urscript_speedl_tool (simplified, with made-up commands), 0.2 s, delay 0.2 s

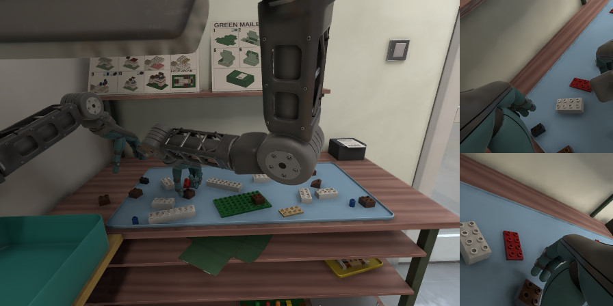R -149 364 679, 0 100 0, 51 0 86, 50, tips 16 15 124, 23 79 125, 6 79 125, -10 40 66. L -331 273 693, 0 100 -1, -36 -1 -93, 96, tips 15 12 123, 21 -106 124, 4 -106 125, -13 -107 122. Base. Camera 399, -1 34 94, 100 3 0

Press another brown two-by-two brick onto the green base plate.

right: speedl(in_tool([0.002, -0.003, 0.003, 0.00, 0.00, 0.00]), a=5)
right: rq_move(130)
right: set_thumb([-0.003, 0.012, 0.000])
right: set_index([0.000, -0.012, 0.000])
right: set_middle([0.000, -0.010, 0.000])
right: set_ring([0.000, 0.000, 0.000])
left: speedl(in_tool([0.000, 0.000, 0.000, 0.00, 0.00, 0.00]), a=5)
left: rq_move(0)
left: set_thumb([0.000, 0.000, 0.000])
left: set_index([0.000, 0.000, 0.000])
left: set_middle([0.000, 0.000, 0.000])
left: set_ring([0.000, 0.000, 0.000])
set_base([0.000, 0.000, 0.00])
